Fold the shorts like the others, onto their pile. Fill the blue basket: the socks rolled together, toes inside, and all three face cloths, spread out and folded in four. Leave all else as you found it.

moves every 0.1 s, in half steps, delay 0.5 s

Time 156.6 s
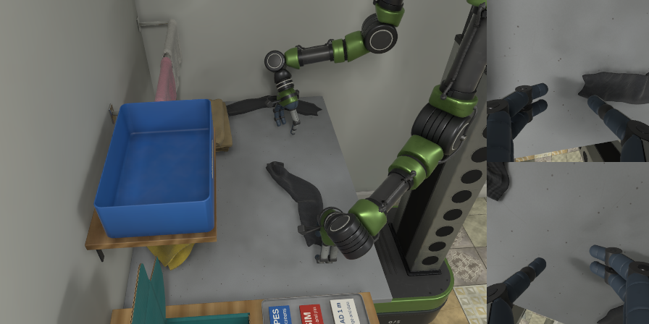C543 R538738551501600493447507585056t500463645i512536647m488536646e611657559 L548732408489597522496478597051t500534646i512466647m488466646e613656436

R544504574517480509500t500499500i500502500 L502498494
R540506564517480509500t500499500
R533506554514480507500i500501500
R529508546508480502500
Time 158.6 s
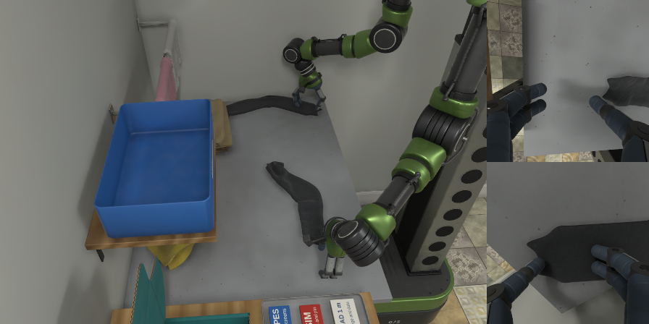C543 R561747591500600500410500545059t500461645i512538647m488538646e615657561 L548731399485598513496486599054t500536646i512465647m488465646e613656435

L500500502
L500500504
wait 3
R502502500
R500504502
R498506502
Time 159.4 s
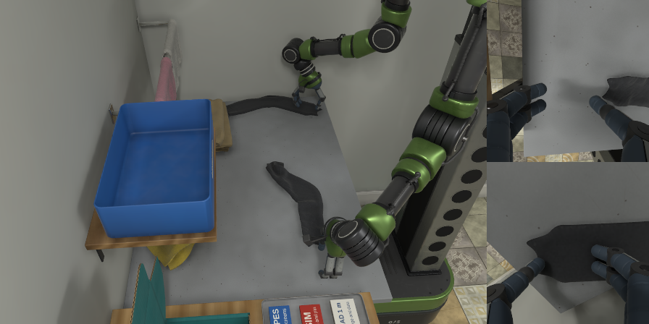C543 R561747591500600500410500544059t500461645i512538647m488538646e614657561 L548731399485598513496486599054t500536646i512465647m488465646e613656436

R494508502
R494508502
R496508502
R498506502
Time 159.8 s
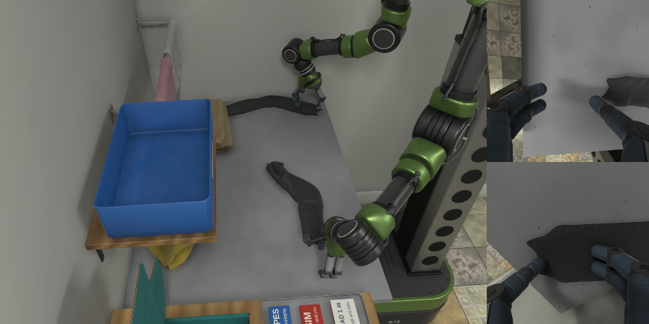C543 R561747591500600500410500544059t500461645i512538647m488538646e614657561 L548731400485598513496486599054t500536646i512465647m488465646e613656436

hold
R500504502m500501501
R500504502500500500500i500502501
Ri500503501m500502501
